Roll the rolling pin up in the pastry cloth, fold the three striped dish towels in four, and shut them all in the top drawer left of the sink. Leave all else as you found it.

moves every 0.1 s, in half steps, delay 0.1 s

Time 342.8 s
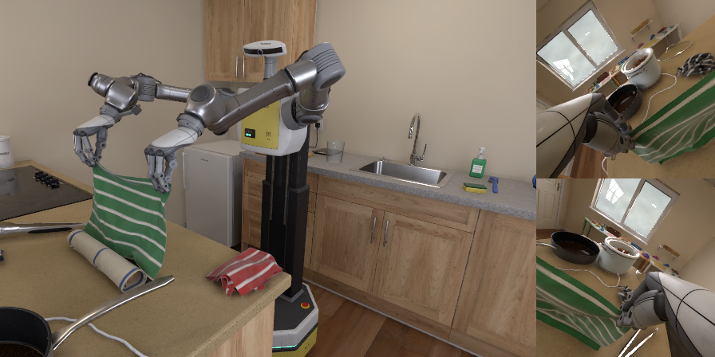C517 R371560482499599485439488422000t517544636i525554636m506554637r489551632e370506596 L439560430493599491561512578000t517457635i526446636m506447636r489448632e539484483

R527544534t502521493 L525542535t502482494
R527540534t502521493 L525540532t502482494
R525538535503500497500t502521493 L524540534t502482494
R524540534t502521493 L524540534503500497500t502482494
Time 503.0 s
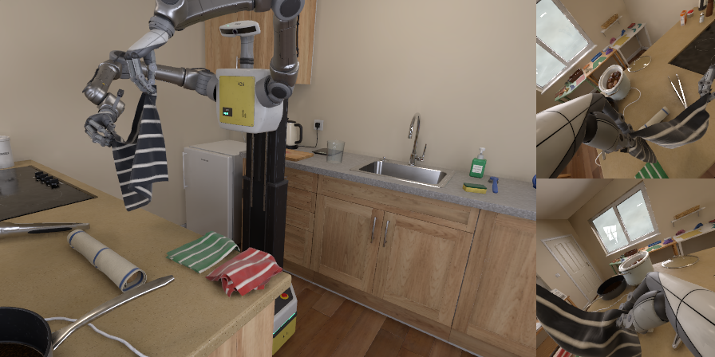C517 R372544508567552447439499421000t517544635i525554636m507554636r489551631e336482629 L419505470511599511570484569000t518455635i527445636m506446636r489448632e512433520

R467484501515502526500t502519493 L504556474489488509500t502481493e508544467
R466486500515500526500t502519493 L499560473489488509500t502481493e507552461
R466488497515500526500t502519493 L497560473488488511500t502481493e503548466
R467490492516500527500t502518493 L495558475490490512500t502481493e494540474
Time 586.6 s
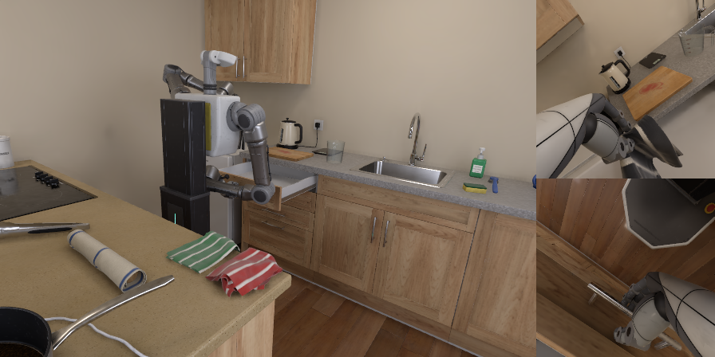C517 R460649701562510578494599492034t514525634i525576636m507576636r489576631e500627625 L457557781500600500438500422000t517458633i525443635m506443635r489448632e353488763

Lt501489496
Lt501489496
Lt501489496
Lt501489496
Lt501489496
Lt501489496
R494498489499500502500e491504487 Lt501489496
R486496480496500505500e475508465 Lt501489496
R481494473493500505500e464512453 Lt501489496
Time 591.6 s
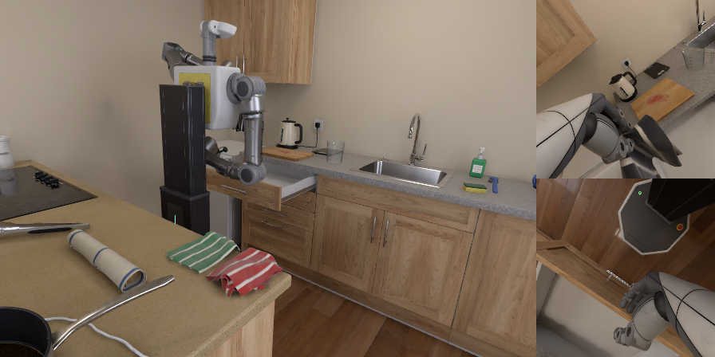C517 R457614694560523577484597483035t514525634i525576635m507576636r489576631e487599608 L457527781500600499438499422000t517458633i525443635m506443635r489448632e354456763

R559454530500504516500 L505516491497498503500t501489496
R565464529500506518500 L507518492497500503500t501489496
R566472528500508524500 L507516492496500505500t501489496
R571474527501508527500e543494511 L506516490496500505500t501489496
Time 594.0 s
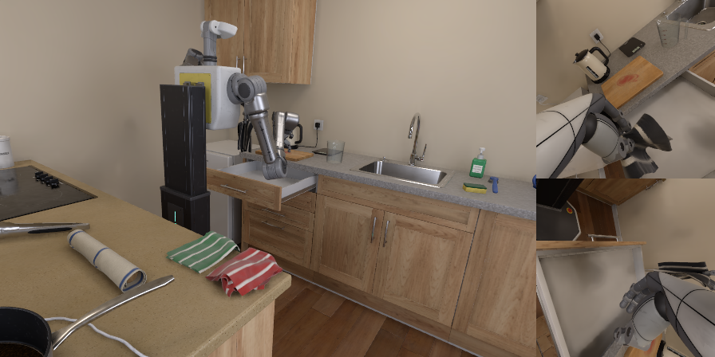C517 R531591709539580546409524535035t514525634i525576635m507576636r489576631e512594615 L470558761484596479441474424000t517458633i525443635m506443635r489448632e384463774

R539488494497524521500e530488502 L514522472497500503500t501489496
R539490494497526521500e528488501 L514522472497500503500t501489496
R538492493497526521500e534488495 L514522472495500503500t501489496
R535490493499524523500e524490500 L514522475495500503500t501489496
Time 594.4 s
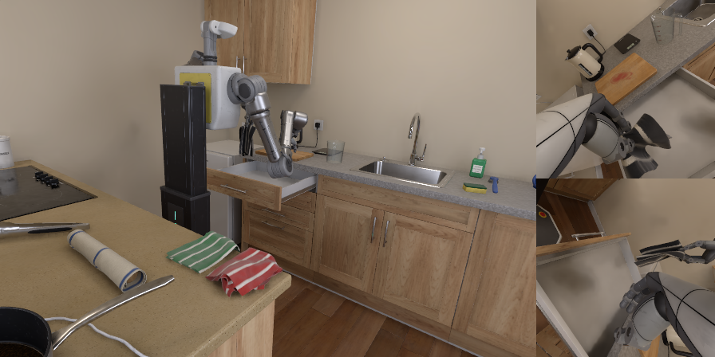C517 R539590708533587537415511551035t514525634i525576635m507576636r489576631e519591615 L473563755482595477442470424000t517458633i525443635m506443635r489448632e391466776

R533490492499524523500 L512524474t501489496
R532492491497524521500 L512526474496500502500t501489496
R530492489494524522500 L509528474496500502500t501489496e538518501
R528492489491526519500e519492503 L511530472497500503500t501489496
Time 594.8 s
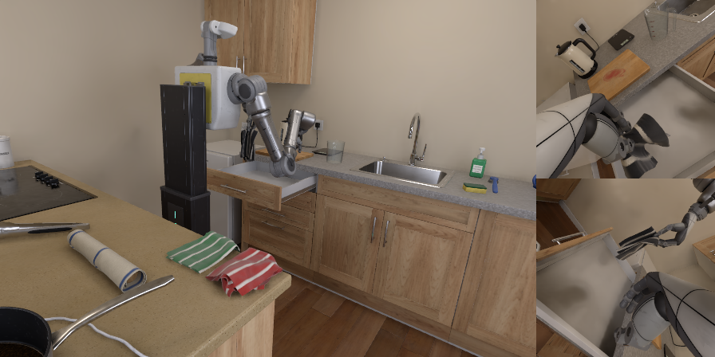C517 R547588706524592530424498565035t514525634i525576635m507576636r489576631e522590615 L476569750480594473442466426000t517458633i525443635m506443635r489448632e398470777

R526492488490528515500e532486493 L511530472497500503500t501489496
R527492487488528514500e531486498 L511530472496500502500t501489496
R526492488487526515500e531484498 L509532471t501489496
R525492490488526516500e535480493 L509534471497500500500t501489496
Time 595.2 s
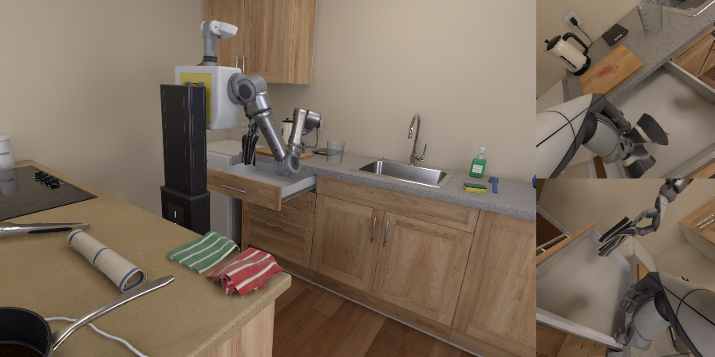C517 R552587703517597519440495580035t514525634i525576635m507576636r489576631e526588614 L479576744478593471443464426000t517458633i525443635m506443635r489448632e406474777

R525494490488526516500e530482496 L508534472497500503500t501489496
R523494488487526515500e530484496 L508534472497500503500t501489496
R525492487488526514500e533480492 L508538470t501489496
R525494487490528515500e526484494 L508538470497500500500t501489496
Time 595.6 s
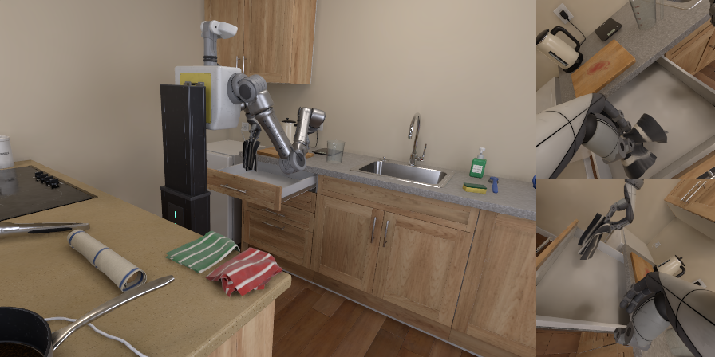C517 R558586701507599507457497590035t514525634i525576635m507576636r489576631e533584613 L481584738476592470444461427000t517458633i525443635m506443635r489448632e413480777

R520494489490526515500e524484494 L506536471496500502500t501489496
R509496492492516509500e518488497 L502522483t501489496
R501498496 L498506493t501489496
Lt501489496
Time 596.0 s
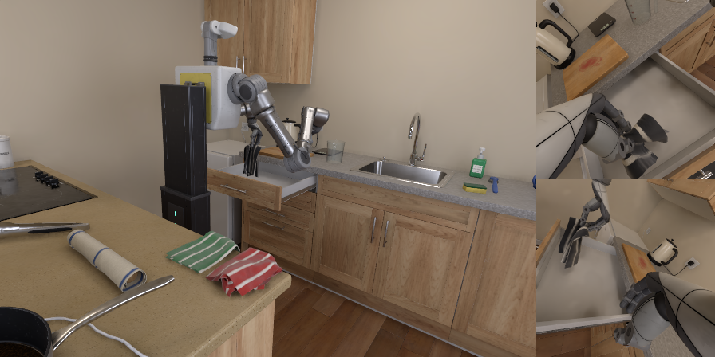C517 R561586699499600500471500596035t514525634i525576635m507576636r489576631e538581611 L482590734475591468444459428000t517458633i525443635m506443635r489448632e418486777

Lt501489496
Lt501489496
Lt501489496
Lt501489496
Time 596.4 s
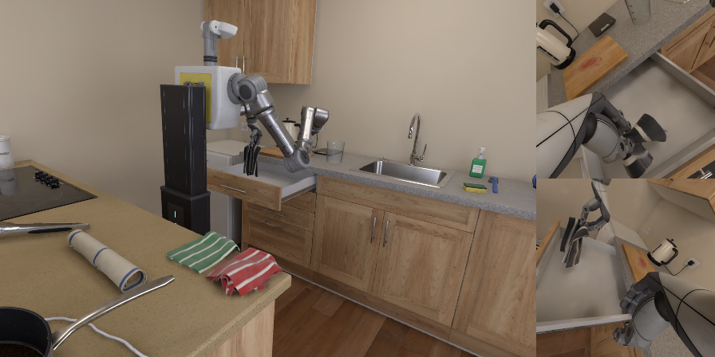C517 R561585699499600500471500596035t514525634i525576635m507576636r489576631e538581610 L482590734475591468444459428000t517458633i525443635m506443635r489448632e418487777

R497498500 Lt501489496
Lt501489496
Lt501489496
Lt501489496
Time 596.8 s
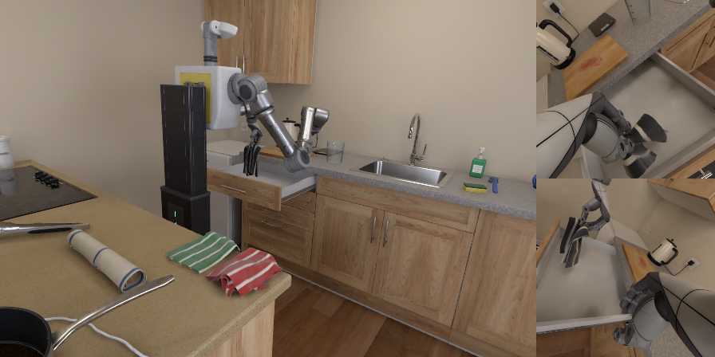C517 R561586699499600500471500596035t514525634i525576635m507576636r489576631e538581611 L482590734475591468444459428000t517458633i525443635m506443635r489448632e418487777

Lt501489496
Lt501489496
Lt501489496
Lt501489496
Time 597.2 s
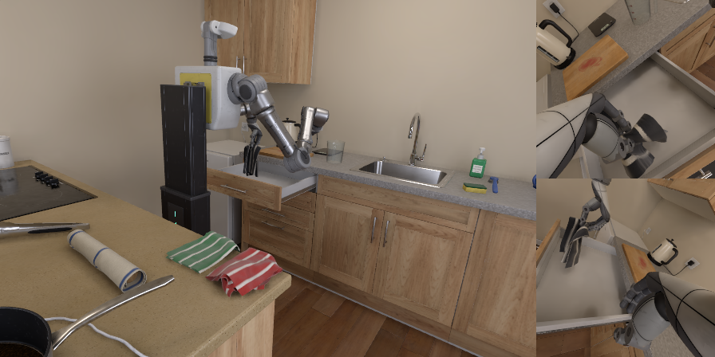C517 R561585699499600500471500596035t514525634i525576635m507576636r489576631e538581611 L482590734475591468444459428000t517458633i525443635m506443635r489448632e418487777

Lt501489496
Lt501489496
Lt501489496
Lt501489496
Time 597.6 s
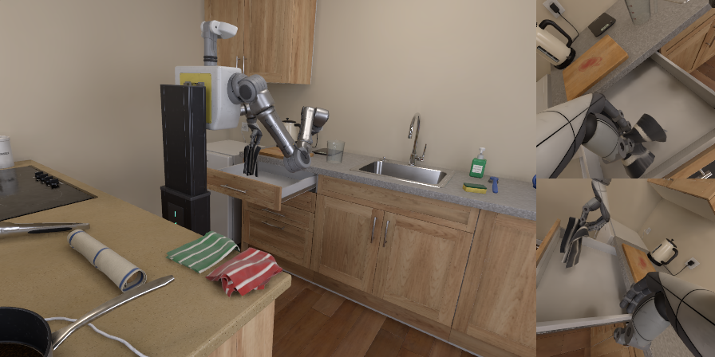C517 R561585699499600500471500596035t514525634i525576635m507576636r489576631e538581611 L482590734475591468444459428000t517458633i525443635m506443635r489448632e418487777

Lt501489496
Lt501489496
Lt501489496
Lt501489496
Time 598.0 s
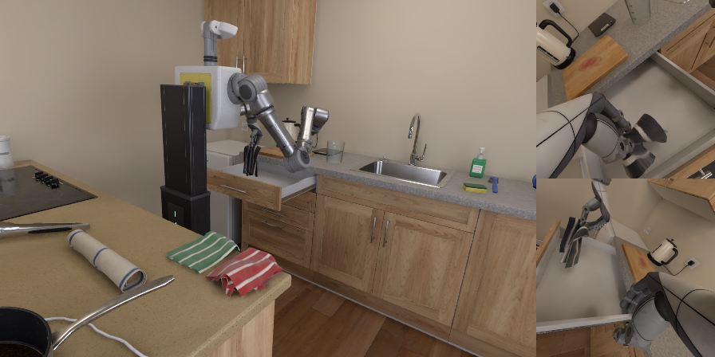C517 R561585699499600500471500596035t514525634i525576635m507576636r489576631e538581611 L482590734475591468444459428000t517458633i525443635m506443635r489448632e418487777

Lt501489496
Lt501489496
L498500499t501489496
L494514495t501489496
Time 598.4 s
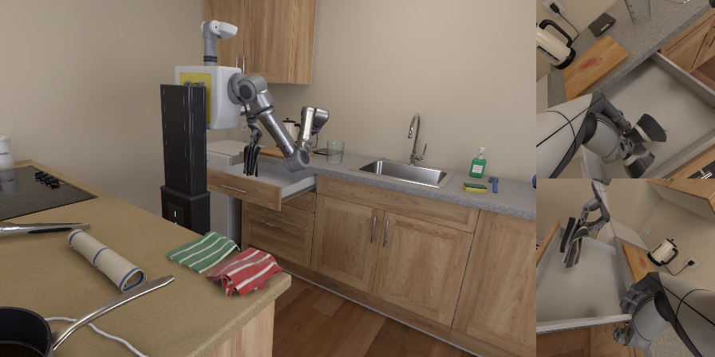C517 R561585699499600500471500596035t514525634i525576635m507576636r489576631e538581611 L482590734475591468444459428000t517458633i525443635m506443635r489448632e418487777

L491534489t501489496
L488544487t501489496
L485544484t501489496
L483542480t501489496
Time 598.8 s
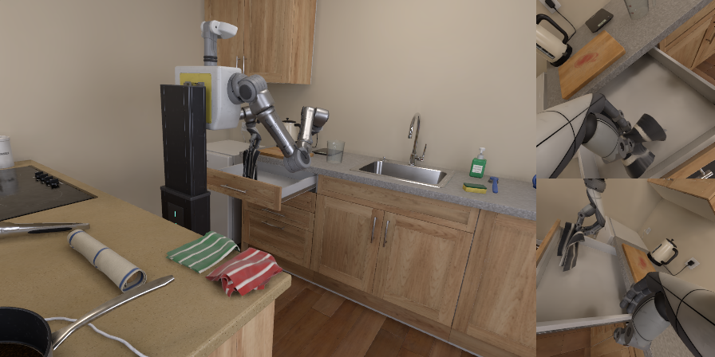C517 R561586699499600500471500596035t514525634i525576635m507576636r489576631e538581611 L481597732475591468444459428000t517458633i525443635m506443635r489448632e419492777

L481542479499500502500t501489496e507538498
L480542477497500503500t501489496e508536497
Re502500504 L480540477496500502500t501489496e504536498
L487542484497500500500t501489496
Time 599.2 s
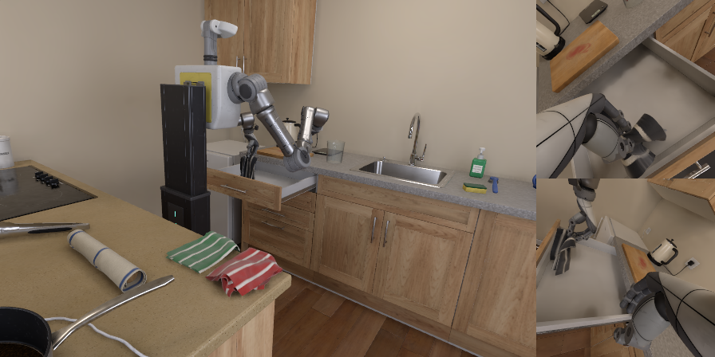C517 R561585699499600500471500596035t514525634i525576635m507576636r489576631e538581610 L477606727473590467445457429000t517458633i525443635m506443635r489448632e420501777

L494546495496500502500t501489496
L502544504t501489496
L505542510497500503500t501489496
L511538518497500503500t501489496
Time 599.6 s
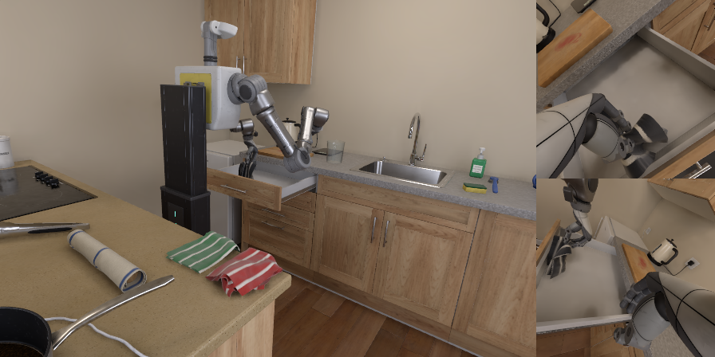C517 R561585699499600500471500596035t514525634i525576635m507576636r489576631e538581611 L477616726472589464445455430000t517458633i525443635m506443635r489448632e421509776

L517534526496500502500t501489496e514514493
L522532530496498502500t501489496e517510493
L524532531496498502500t501489496e518514492
L522532530t501489496e518514492
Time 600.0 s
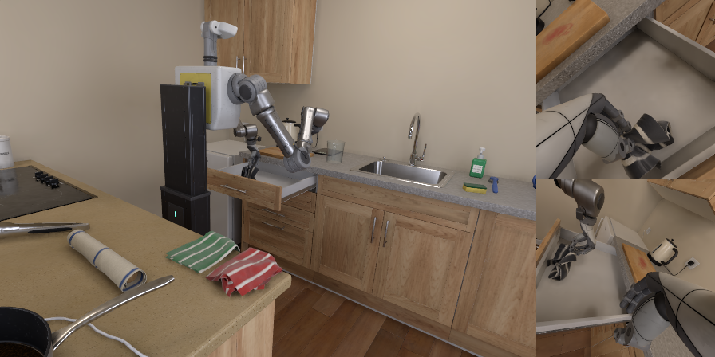C517 R561585699499600500471500596035t514525634i525576635m507576636r489576631e538581611 L481624732470587461447451431000t517458633i525443635m506443635r489448632e423513775

L520530528497500500500t501489496e518512492
L519530530497500503500t501489496e519516490
L519530530497500503500t501489496e520518489
L520530528496500502500t501489496
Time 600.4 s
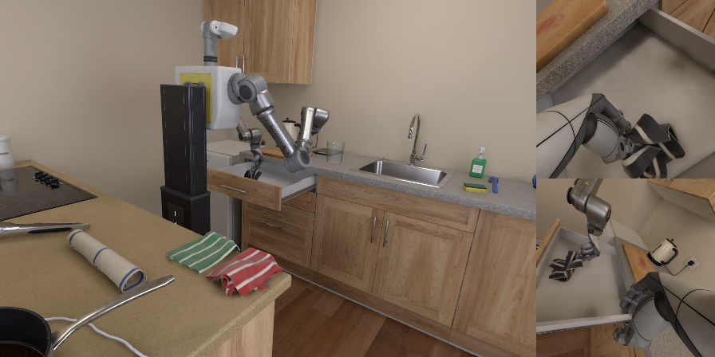C517 R561585699499600500471500596035t514525634i525576635m507576636r489576631e538582611 L486631738468585459448448432000t517458633i525443635m506443635r489448632e427515773

L522530530t501489496
L522530530499500502500t501489496
L521528531499500502500t501489496
L522528530499500502500t501489496
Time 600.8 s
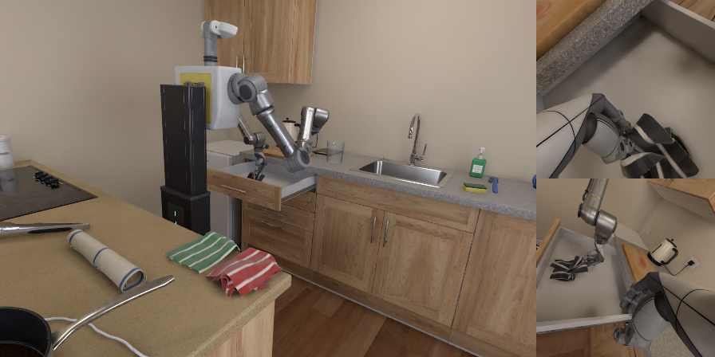C517 R561585699500600500471500596035t514525634i525576635m507576636r489576631e538581611 L491638745466583457449445434000t517458633i525443635m506443635r489448632e431520771

L521528531499500502500t501489496
L524526531499500502500t501489496
L522524532t501489496e527524478
L522524532500500500500t501489496e528526477
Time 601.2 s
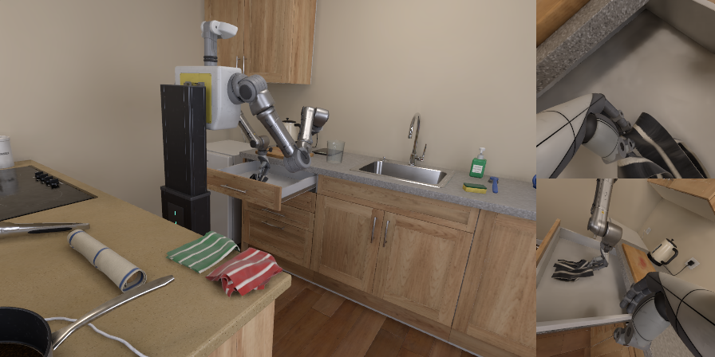C517 R561585699499600500471500596035t514525634i525576635m507576636r489576631e538581611 L496644751465582455450443435000t517458633i525443635m506443635r489448632e436525767

L524522534t501489496
L525520535t501489496
L524518534t501489496
L514512520t501489496
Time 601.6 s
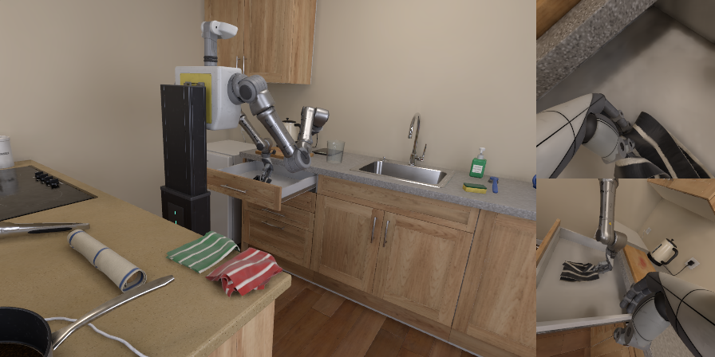C517 R561586699499600500471500596035t514525634i525576635m507576636r489576631e538582611 L502649759464582454450442436000t517458633i525443635m506443635r489448632e441530762

L503504508t501489496
Lt501489496
Lt501489496
Lt501489496
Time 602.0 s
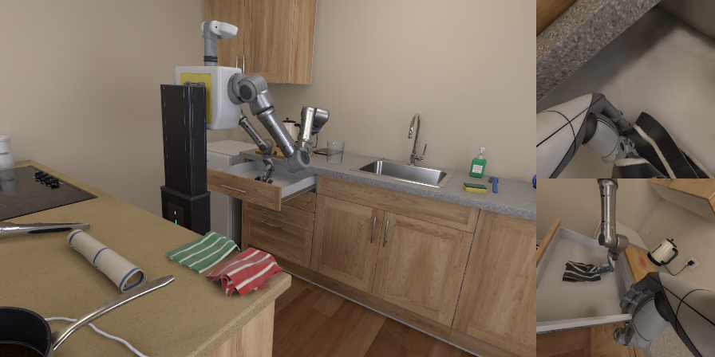C517 R561585699499600500471500596035t514525634i525576635m507576636r489576631e538582611 L503651761465582455450443435000t517458633i525443635m506443635r489448632e442534760

Lt501489496
Lt501489496
Lt501489496
Lt501489496
L494488495t501489496
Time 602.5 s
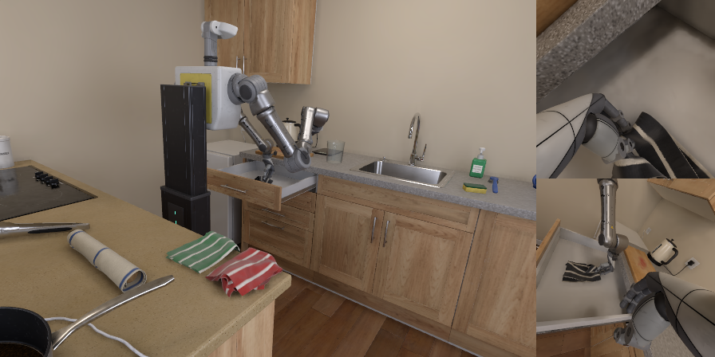C517 R561586699499600500471500596035t514525634i525576635m507576636r489576631e538582611 L503651761465582455450443435000t517458633i525443635m506443635r489448632e442533760

L487472484501504498500t501489496
L481460476503506497500t501489496e488454524
L477454472503506497500t501489496
L477454472503506497500t501489496
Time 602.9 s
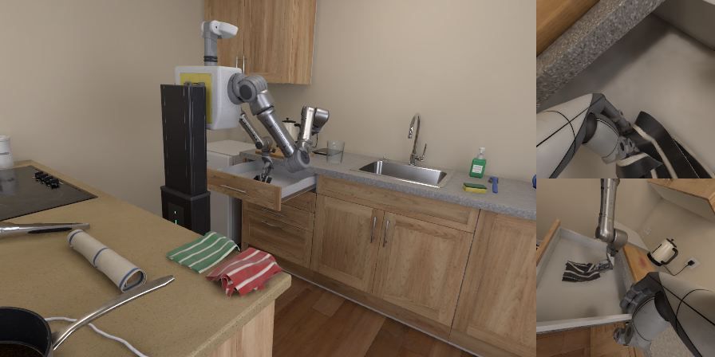C517 R561585699499600500471500596035t514525634i525576635m507576636r489576631e538581611 L501645758465583457447445436000t517458633i525443635m506443635r489448632e440528763

L477456472503506497500t501489496
R497498500 L478456473503508497500t501489496
L478454473503508497500t501489496
L478454473503508497500t501489496e488462514
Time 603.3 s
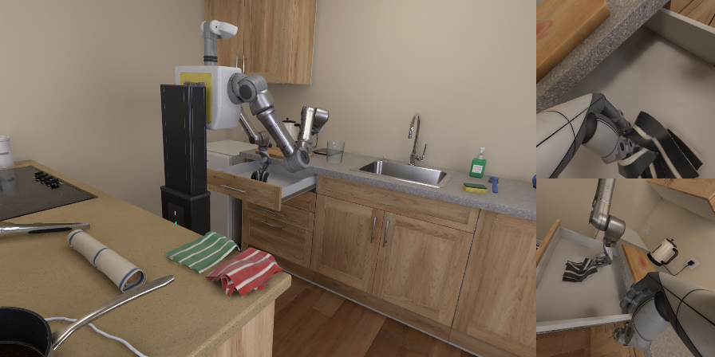C517 R561586699499600500471500596035t514525634i525576635m507576636r489576631e538581611 L497636752465586462442448437000t517458633i525443635m506443635r489448632e436518769

L478456473503510497500t501489496
L478456473503510497500t501489496
L478454473504508495500t501489496
L480454475504508495500t501489496
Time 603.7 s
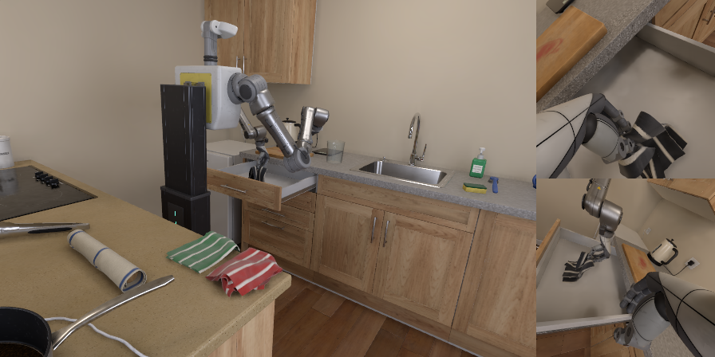C517 R561586699499600500471500596035t514525634i525576635m507576636r489576631e538581611 L492626747465588467436452439000t517458633i525443635m506443635r489448632e432510772

L478456473503512497500t501489496
L478456473501514498500t501489496
L480454475501514498500t501489496e493464505
L481454473503514497500t501489496e490464505
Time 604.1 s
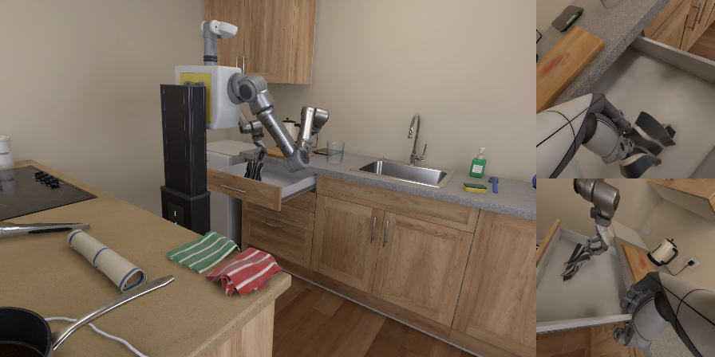C517 R561586699499600500471500596035t514525634i525576635m507576636r489576631e538581611 L488617742465590473430456444000t517458633i525443635m506443635r489448632e427504775

Re503500505 L480454475501514496500t501489496e490464505
L478456473500514497500t501489496e489466504
L480454475501514498500t501489496
L484464478501512498500t501489496
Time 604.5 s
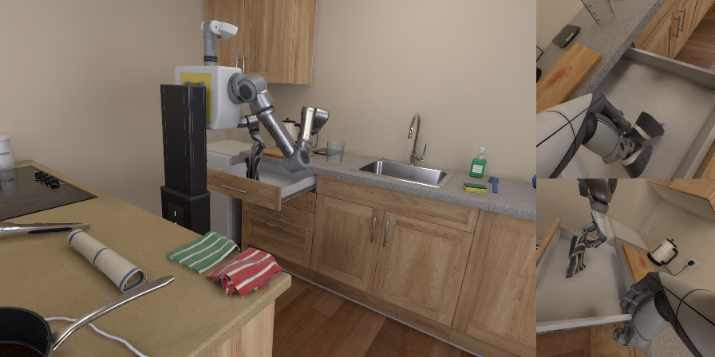C517 R561586699499600500471500596035t514525634i525576635m507576636r489576631e538581611 L484607737465591478423459451000t517458633i525443635m506443635r489448632e424496776

L491480489t501489496
L495494496500502500500t501489496
Lt501489496
Lt501489496
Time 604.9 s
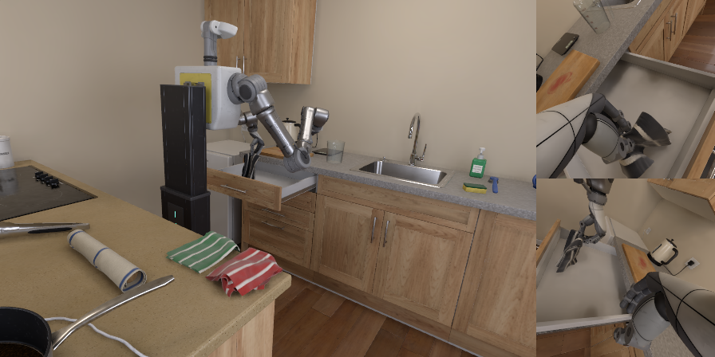C517 R561586699499600500471500596035t514525634i525576635m507576636r489576631e538581611 L483604735465592480421460454000t517458633i525443635m506443635r489448632e423493776

Lt501489496
Lt501489496
Lt501489496
Lt501489496
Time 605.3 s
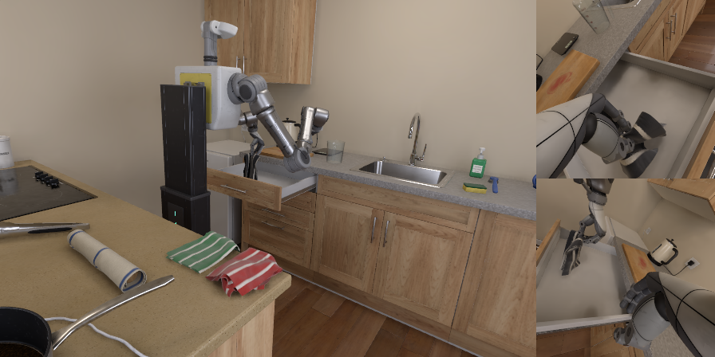C517 R561585699499600500471500596035t514525634i525576635m507576636r489576631e538581611 L483604735465591480421460454000t517458633i525443635m506443635r489448632e423493776

Lt501489496
Lt501489496
Lt501489496
Lt501489496
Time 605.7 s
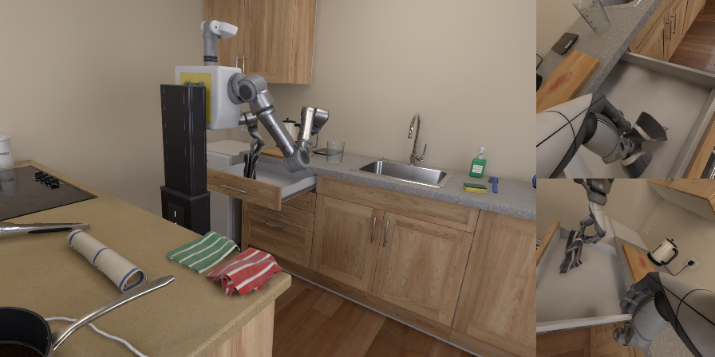C517 R561586699499600500471500596035t514525634i525576635m507576636r489576631e538581611 L483604735465591480421460454000t517458633i525443635m506443635r489448632e423493776

Lt501489496
Lt501489496
Lt501489496
Lt501489496
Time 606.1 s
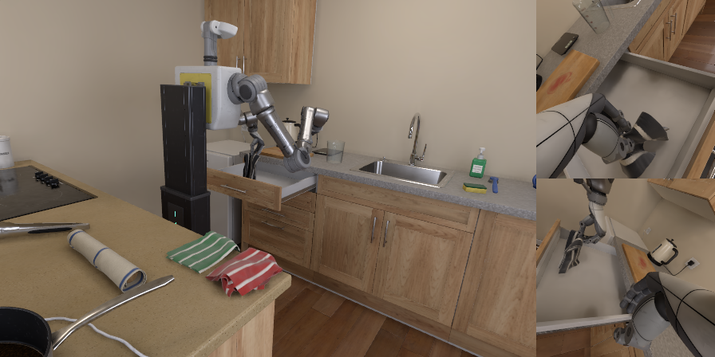C517 R561586699499600500471500596035t514525634i525576635m507576636r489576631e538581611 L483604735465591480421460454000t517458633i525443635m506443635r489448632e423493776

Lt501489496
Lt501489496
Lt501489496
Lt501489496
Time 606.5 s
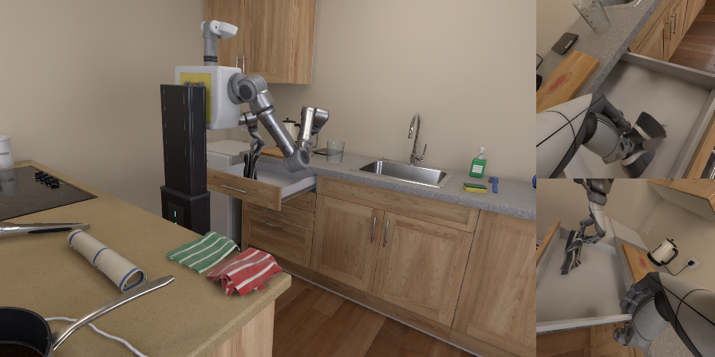C517 R561586699499600500471500596035t514525634i525576635m507576636r489576631e538581611 L483604735465591480421460454000t517458633i525443635m506443635r489448632e423493776

Lt501489496
Lt501489496
Lt501489496
Lt501489496
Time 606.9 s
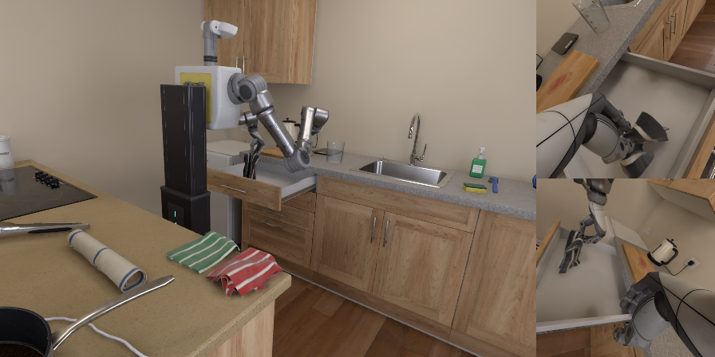C517 R561586699499600500471500596035t514525634i525576635m507576636r489576631e538581611 L483604735465591480421460454000t517458633i525443635m506443635r489448632e423493776

Lt501489496
Lt501489496
Lt501489496
Lt501489496
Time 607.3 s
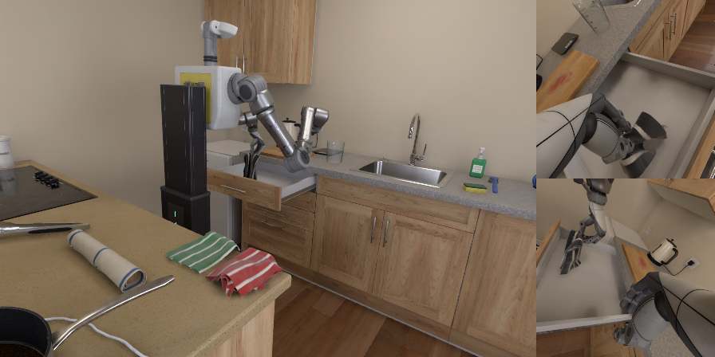C517 R561586699499600500471500596035t514525634i525576635m507576636r489576631e538581611 L483604735465591480421460454000t517458633i525443635m506443635r489448632e423493776

Lt501489496
Lt501489496
Lt501489496
Lt501489496
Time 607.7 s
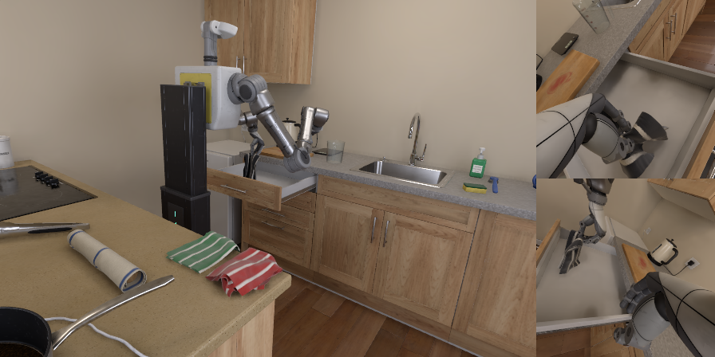C517 R561586699499600500471500596035t514525634i525576635m507576636r489576631e538581611 L483604735465591480421460454000t517458633i525443635m506443635r489448632e423493776

Lt501489496
Lt501489496
Lt501489496
Lt501489496
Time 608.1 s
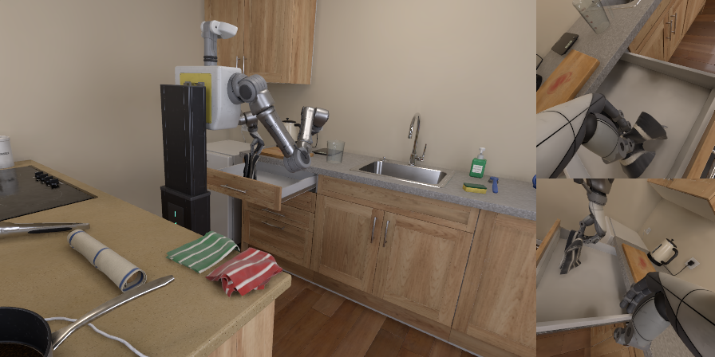C517 R561586699499600500471500596035t514525634i525576635m507576636r489576631e538581611 L483604735465591480421460454000t517458633i525443635m506443635r489448632e423493776

Lt501489496
Lt501489496
Lt501489496
Lt501489496
Lt501489496
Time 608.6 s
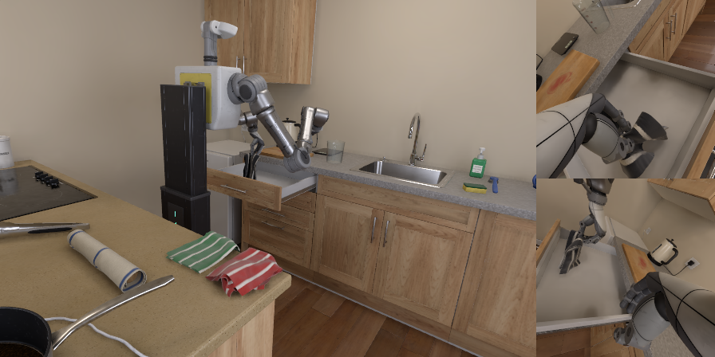C517 R561586699499600500471500596035t514525634i525576635m507576636r489576631e538581611 L483604735465591480421460454000t517458633i525443635m506443635r489448632e423493776

Lt501489496
Lt501489496
Lt501489496
Lt501489496
Lt501489496
Lt501489496
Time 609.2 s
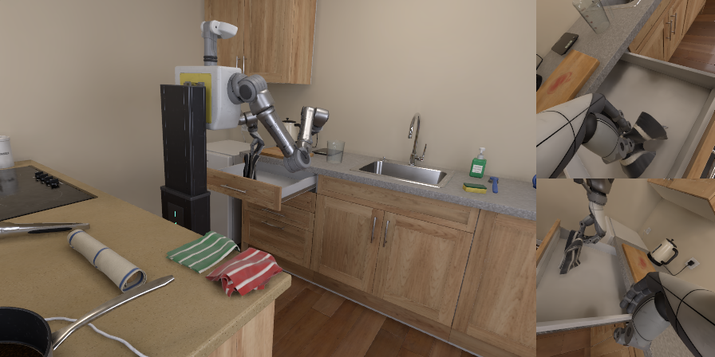C517 R561586699499600500471500596035t514525634i525576635m507576636r489576631e538581611 L483604735465591480421460454000t517458633i525443635m506443635r489448632e423493776

Lt501489496
Lt501489496
Lt501489496
Lt501489496
Lt501489496
Lt501489496
L499498502496498505500t501489496
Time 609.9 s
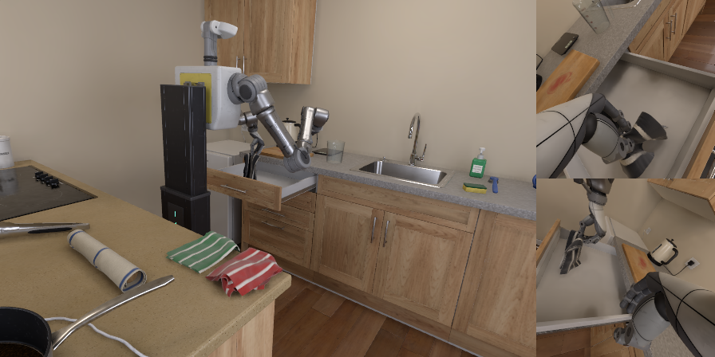C517 R561586699499600500471500596035t514525634i525576635m507576636r489576631e538581611 L483604735465591480421460454000t517458633i525443635m506443635r489448632e423493776

L500496503492494512500t501489496
L502494504487492518500t501489496
L505496504487490521500t501489496
L505496504487490521500t501489496
